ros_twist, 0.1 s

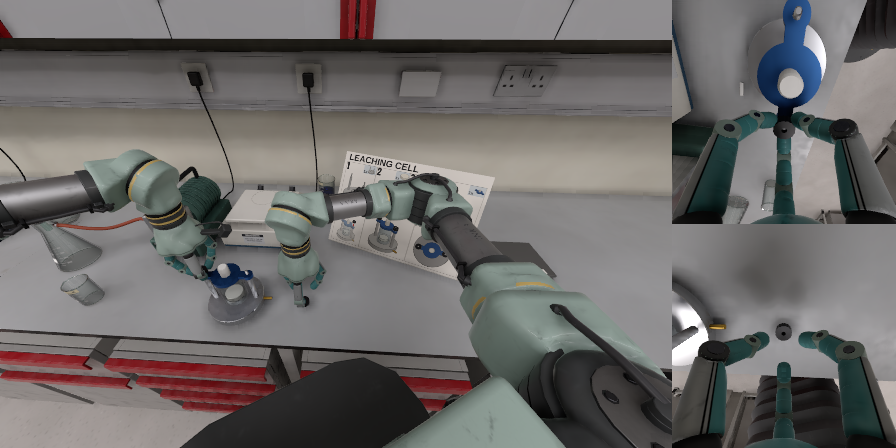R 432 -91 64, 0 0 -100, -80 -60 0, 39, tips 0 -28 147, 24 14 147, -24 14 146. L 534 118 132, 0 0 -100, -98 -21 0, 20, tips 0 18 146, 15 -9 146, -16 -9 145. Base. Head -24 40. Camera 106 -35 552, 70 -31 -65, -41 -91 0

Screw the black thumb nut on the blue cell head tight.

right_twist: {linear: {x: 0.000, y: 0.000, z: 0.000}, angular: {x: 0.00, y: 0.00, z: 0.00}}
right_gripper: {position: 0.039}
right_thumb: {thumb_x: 0.000, thumb_y: 0.000, thumb_z: 0.000}
right_index: {index_x: 0.000, index_y: 0.000, index_z: 0.000}
right_middle: {middle_x: 0.000, middle_y: 0.000, middle_z: 0.000}
left_twist: {linear: {x: -0.001, y: -0.001, z: 0.010}, angular: {x: 0.02, y: 0.02, z: 1.01}}
left_gripper: {position: 0.005}
left_thumb: {thumb_x: 0.000, thumb_y: 0.064, thumb_z: 0.028}
left_index: {index_x: 0.068, index_y: -0.047, index_z: 0.045}
left_middle: {middle_x: -0.067, middle_y: -0.038, middle_z: 0.040}
cmd_vel: {linear: {x: 0.000, y: 0.000}, angular: {z: 0.00}}
head: {pan: 0.00, tilt: 0.00}
